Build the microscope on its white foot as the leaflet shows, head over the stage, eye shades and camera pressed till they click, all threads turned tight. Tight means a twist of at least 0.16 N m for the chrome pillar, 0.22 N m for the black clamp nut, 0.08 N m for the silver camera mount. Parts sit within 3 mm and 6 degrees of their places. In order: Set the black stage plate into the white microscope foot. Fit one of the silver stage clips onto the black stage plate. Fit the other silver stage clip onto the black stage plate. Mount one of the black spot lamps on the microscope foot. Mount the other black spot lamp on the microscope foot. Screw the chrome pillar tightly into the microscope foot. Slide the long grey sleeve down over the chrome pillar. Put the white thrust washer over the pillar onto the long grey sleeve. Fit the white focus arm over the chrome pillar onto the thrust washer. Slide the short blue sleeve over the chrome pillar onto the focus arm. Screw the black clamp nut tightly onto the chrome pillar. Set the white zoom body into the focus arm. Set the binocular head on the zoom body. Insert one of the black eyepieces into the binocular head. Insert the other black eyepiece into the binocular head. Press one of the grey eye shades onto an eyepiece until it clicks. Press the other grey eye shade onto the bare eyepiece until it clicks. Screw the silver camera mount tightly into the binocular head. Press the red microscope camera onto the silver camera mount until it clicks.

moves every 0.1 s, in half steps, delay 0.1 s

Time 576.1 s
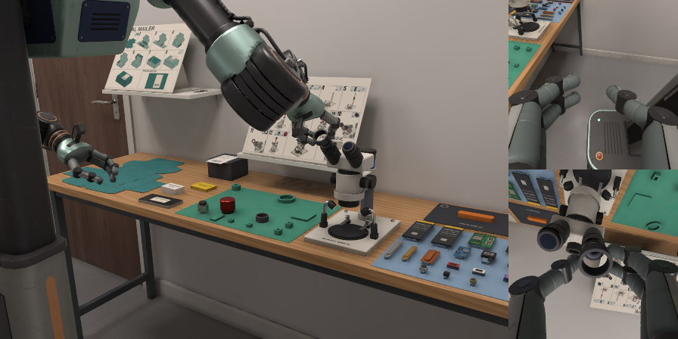C515 R542556537542571556411519542029t500478645i512523646m488524646e507514426 L408578537577547457451500413030t500524645i512477646m488477646e319527500

hold
hold
hold
R500498498
R500498498
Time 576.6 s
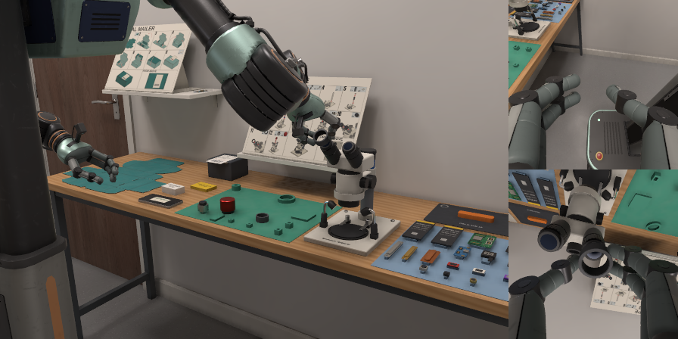C515 R542556537542571556411519542029t500478645i512523646m488524646e507514426 L408578537577547457451500413030t500524645i512477646m488477646e319527500

hold
hold
R503504506
R507510513498500500500
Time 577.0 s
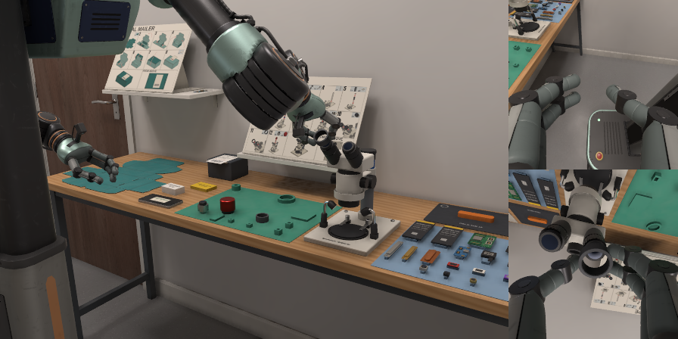C515 R543556537542571556411519542029t500478645i512523646m488524646e507514425 L408578537577547457451500413030t500524645i512477646m488477646e319527500

R507512513t500534483
R505510511
R503508508
R503506506
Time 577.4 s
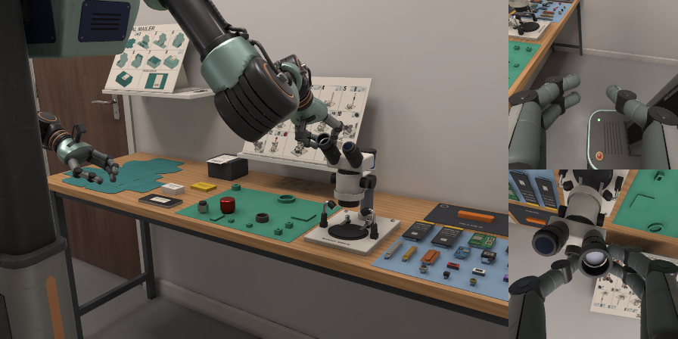C515 R544559540542572556411519542029t500477645i512523646m488524646e504519429 L408578537577547457451500413030t500524645i512477646m488477646e319527500

hold
hold
hold
R504504502
R507510507
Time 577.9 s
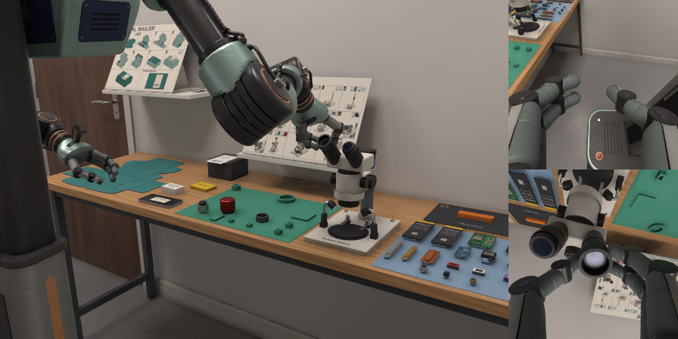C515 R545560540542572556411519542029t500477645i512523646m488524646e502521431 L408578537577547457451500413030t500524645i512477646m488477646e319527500

R511512507
R513518507
R519522510
R521526512t500535481i500472489m500470488
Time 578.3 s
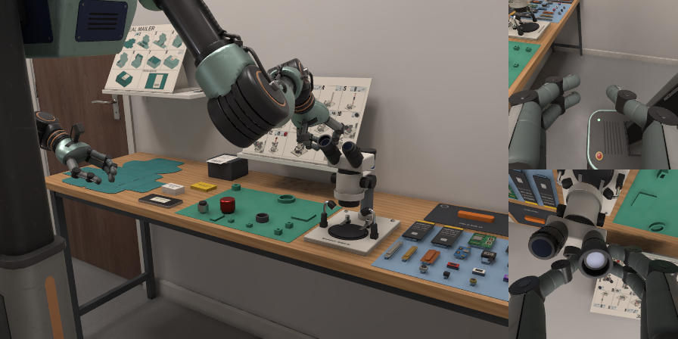C515 R545560541542571556411519542029t500478645i512523646m488524646e502522432 L407578537577547457451501413030t500524645i512477646m488477646e319527500

R521526512
R521526510
hold
hold
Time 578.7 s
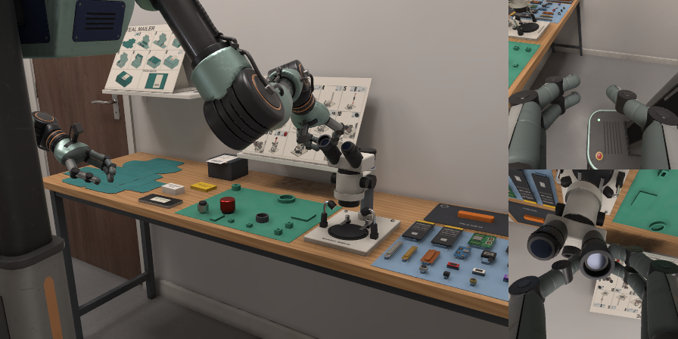C515 R546561542542571557411519542029t500479643i512525646m488525646e501523434 L406578537578547457451501413030t500524645i512477646m488477646e320527500

R514516501498500502500
R509508495498498502500
R505502490498496502500
R499496486498496500500
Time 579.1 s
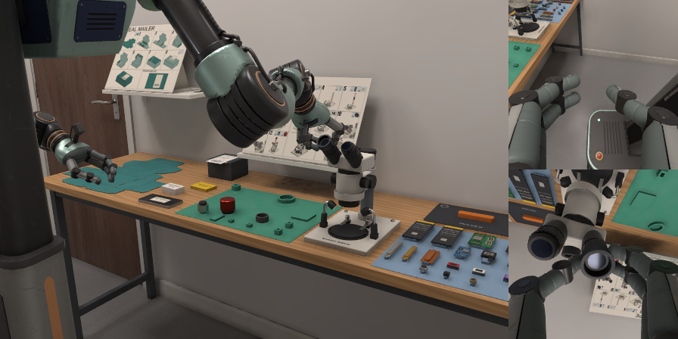C515 R546561542541571557411519541029t500480643i512525646m488526647e503521432 L407578537578547457452500413030t500524645i512477646m488477646e320527500

R495492485498498500500
R491488489t500531485i500472489m500469488
R491490493t500526489i500476492m500474491
Rt500524490i500478493m500476492
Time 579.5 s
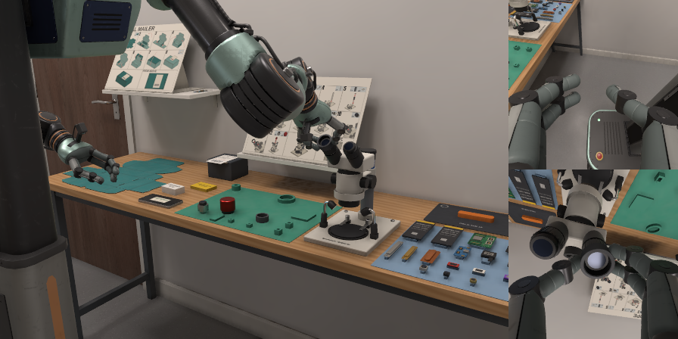C515 R546560540540572557410519539029t500479643i512525646m488526647e506517428 L408578537577547457452500413030t500524645i512477646m488477646e320527500

hold
hold
R502504502
R504506504
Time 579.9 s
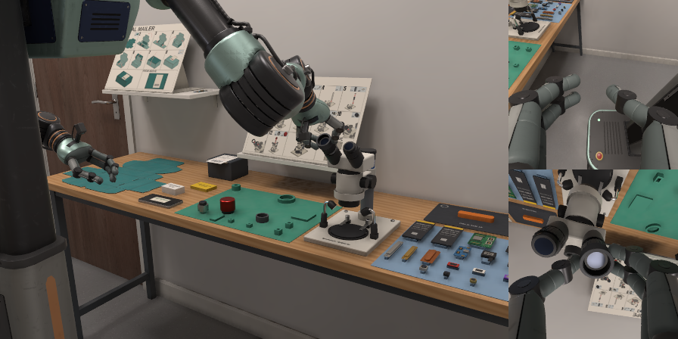C515 R545559539540572557410519539030t500478644i512525647m488525647e506517428 L408578537577547457451500413030t500524645i512477646m488477646e319527500

R502504504
hold
R498500500
hold
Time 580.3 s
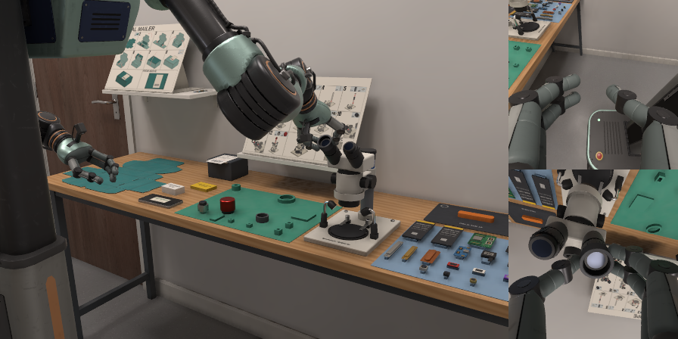C515 R546560540540572557410519539030t500478644i512525647m488525647e505518429 L408578537577547457451500413030t500524645i512477646m488477646e319527500

Rt500520493i500484495m500482495
Rt500507498i500494499m500494499
Rt500499500i500501500m500501500
Rt500498500i500502500m500502500
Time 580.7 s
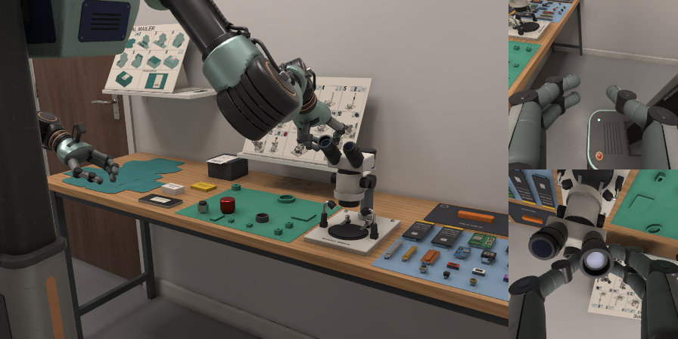C515 R546560540540572557410519539031t500478645i512525647m488525647e505519429 L408578537577547457451500413030t500524645i512477646m488477646e319527500

Rt500497500i500503500m500503500
Rt500497500i500504500m500504500
hold
Ri500502500m500502500
Rt500498500
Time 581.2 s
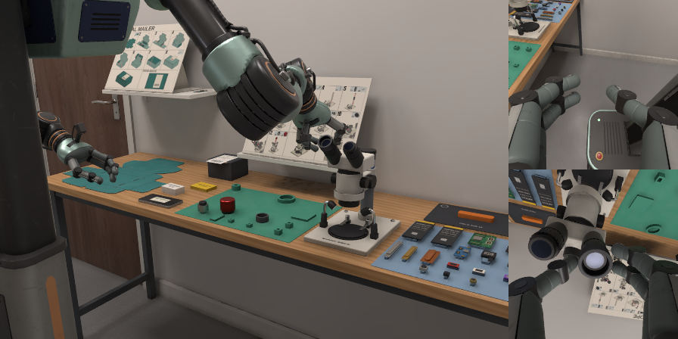C515 R546560540540572557410519539039t500473645i512529647m488530647e505519429 L408578537577547457451500413030t500524645i512477646m488477646e319527500

Rt500497501
Rm500499500
hold
Rt500499500
Rt500499500
R498498500
hold
R496498500
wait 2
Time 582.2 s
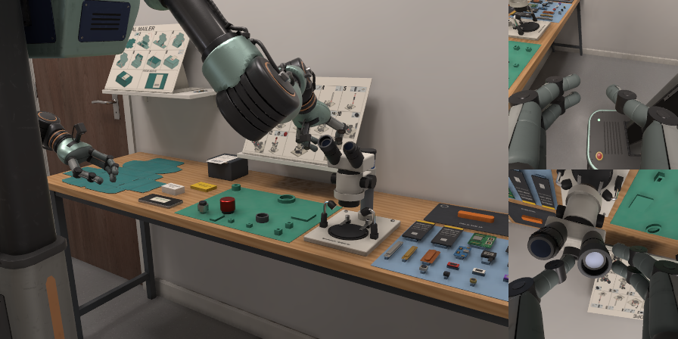C515 R545560540540572557410519539043t500470646i512530647m488530647e504519429 L408578537577547457451500413030t500524645i512477646m488477646e319527500

hold
R489482485t500496500i500503500m500504500
R474472473498500502500
R452490477491498505500
R431518487483498508500
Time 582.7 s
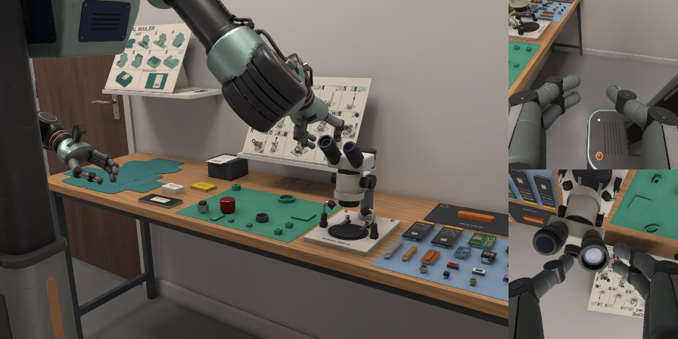C515 R543558538540572557410519539048t500467646i512531647m488532647e508514426 L408578537577547457451500413030t500524645i512477646m488477646e319527500

R422540499479500512500
R423550511477500514500
R428556519475500514500
R429560527474500516500
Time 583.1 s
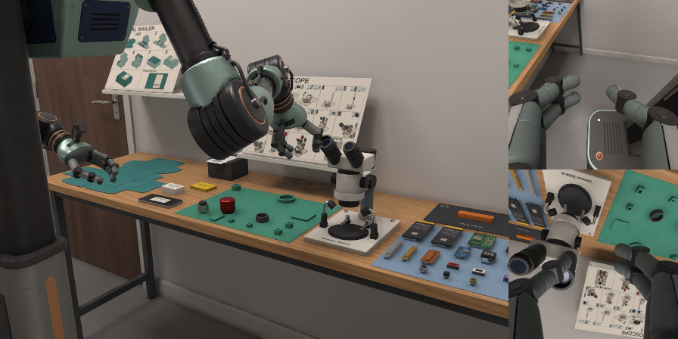C515 R528565536533582546408517536050t500466646i512533647m488533647e490529433 L408578537577547457451500413030t500524645i512477646m488477646e319527500

R436564538474502518500
R441566549474502520500
R448566563474502520500
R459562570474502518500
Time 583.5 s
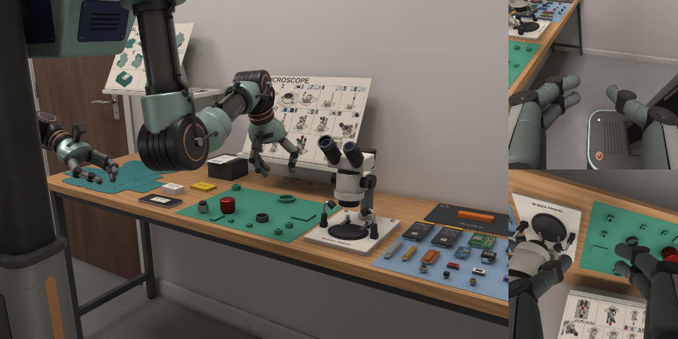C515 R514579544522593529407512534050t500466646i512533647m488533647e466540457 L408578537577547457452500413030t500524645i512477646m488477646e319527500

R467560575476502518500
R472558580478504518500
R481552575480504516500
R485546569483504514500
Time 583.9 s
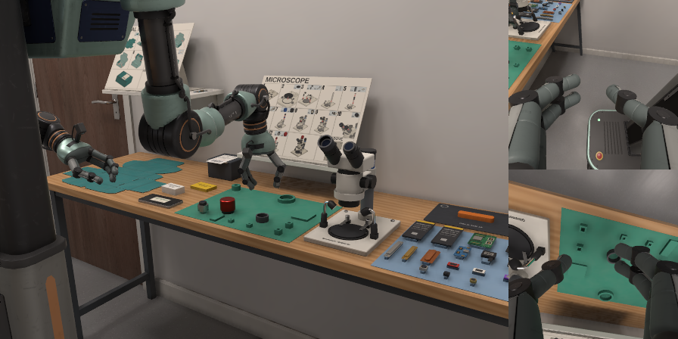C515 R506592560510599512406505534050t500466646i512533647m488533647e463539483 L408578538577547457452500413030t500524645i512477646m488477646e319527500

R489536555487502513500
R490526539491502509500
R494516520495502506500
hold
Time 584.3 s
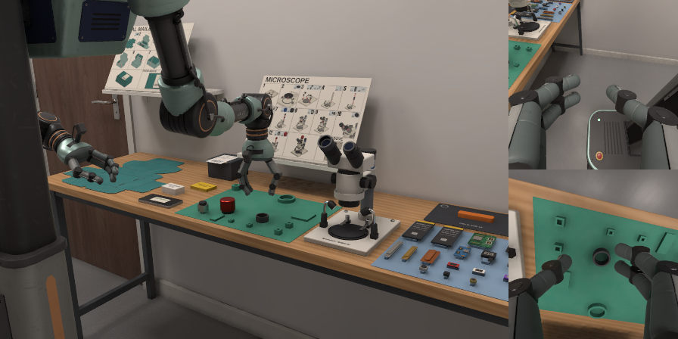C515 R504601572501600501406501535050t500466646i512533647m488533647e469533500 L408578538577547457452500413030t500524645i512477646m488477646e319527500

hold
hold
R500498498
hold
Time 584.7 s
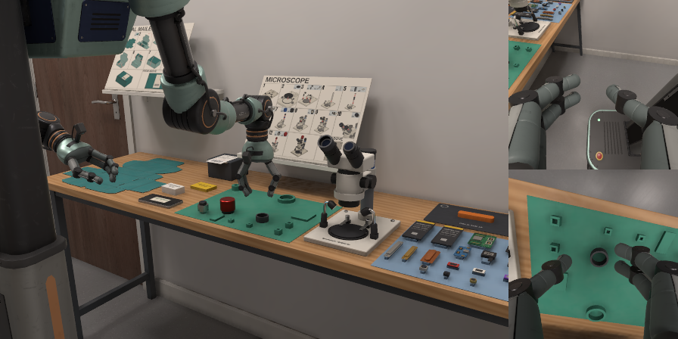C515 R503602573500600500407500536050t500466646i512533647m488533647e470532501 L408578537577547457451500413030t500524645i512477646m488477646e319527500

B502501500
B512504500
B525508500
L502500504 B531509500
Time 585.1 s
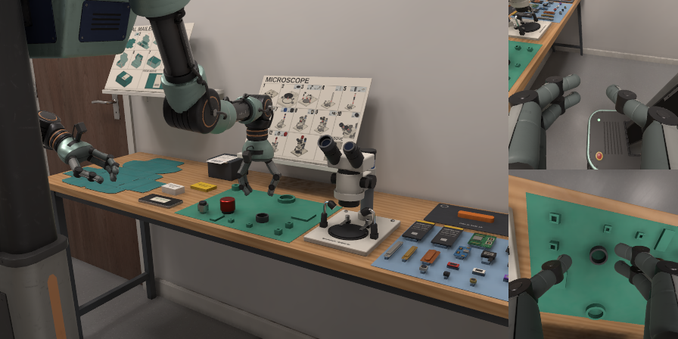C515 R503601575500600501407500536050t500466646i512533647m488533647e470532503 L408577539577547457452501413030t500524645i512477646m488477646e320527501

B525508500
hold
hold
hold
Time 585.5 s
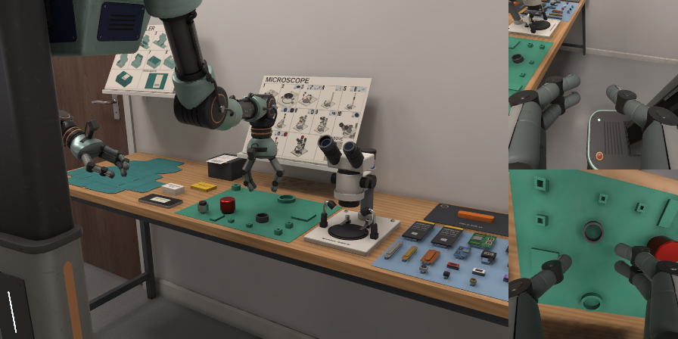C515 R506603587500600499407500536050t500466646i512533647m488533647e472532513 L411578552577546457451499413030t500524645i512477646m488477646e322527512

hold
hold
hold
hold
